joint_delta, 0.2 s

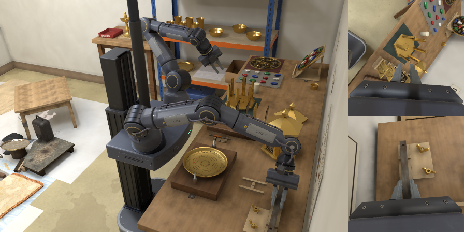R joints -10 73 -18 38 -34 76 -76, 673 -265 37, 0 -50 -87, -100 0 0, 19. L joints -7 -41 2 136 -43 68 -36, 241 334 255, 40 33 -86, 67 53 52, 19. Torso joints 493. Base. Camera 726 -1137 971, -39 74 -54, 90 43 -6

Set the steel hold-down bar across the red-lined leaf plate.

R471438495595495482524481 L500499500500500501499500 B500500500
